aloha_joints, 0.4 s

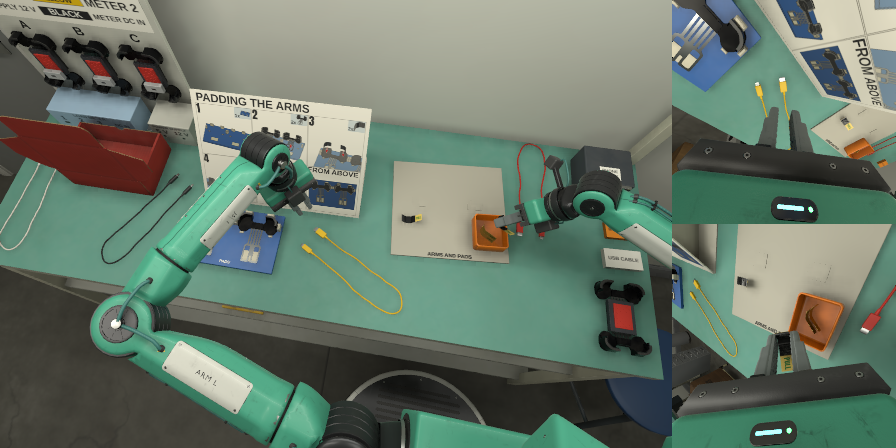R joints 88 34 -80 100 103 -70 35, 586 -24 129, 0 52 -85, 49 -74 -45, 17. L joints 119 75 -112 101 -68 88 69, 525 437 147, -1 -26 -97, 69 -70 19, 16. Torso joints 553. Base. Camera 145 271 996, 38 9 -92, 20 -98 -1
[2.077, 1.305, -1.949, 1.768, -1.184, 1.543, 1.213, 0.14, 1.535, 0.597, -1.404, 1.744, 1.795, -1.220, 0.605, 0.16, 0.553, 0.000, 0.000, 0.000]

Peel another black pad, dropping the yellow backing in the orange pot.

[2.042, 1.242, -1.905, 1.818, -1.113, 1.477, 0.942, 0.14, 1.493, 0.748, -1.366, 1.759, 1.915, -1.160, 0.715, 0.14, 0.552, 0.000, 0.000, 0.000]
